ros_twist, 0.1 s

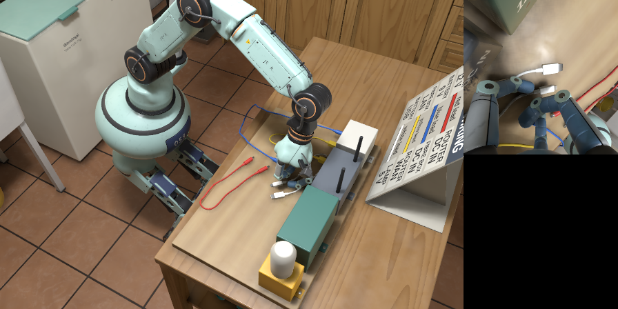R 499 -162 885, -10 -28 -95, -97 -17 15, 25, tips 0 -20 133, -18 -10 96, -18 11 133. Base. Camera 767 -814 1825, -35 55 -76, 86 51 -3

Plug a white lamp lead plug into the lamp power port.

twist: {linear: {x: -0.010, y: 0.002, z: -0.007}, angular: {x: 0.00, y: 0.00, z: 0.00}}
gripper: {position: 0.025}
thumb: {thumb_x: 0.000, thumb_y: 0.000, thumb_z: 0.000}
index: {index_x: 0.000, index_y: 0.000, index_z: 0.000}
middle: {middle_x: 0.000, middle_y: 0.000, middle_z: 0.000}
cmd_vel: {linear: {x: 0.000, y: 0.000}, angular: {z: 0.00}}
